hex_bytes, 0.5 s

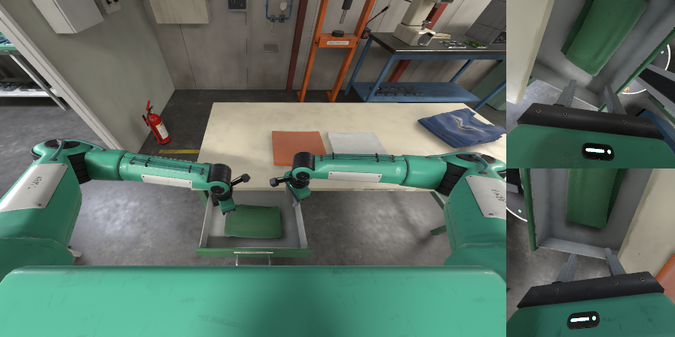R 159 623 336, 0 100 0, -38 0 93, 54. L -101 627 290, 1 100 -1, 37 -1 -93, 54. Base. Head 0 52. Camera 1498, 0 79 62, 100 0 0

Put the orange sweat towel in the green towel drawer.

6CBB5C79E80080A464821A247E47C67FB7F84A881B800800800800800
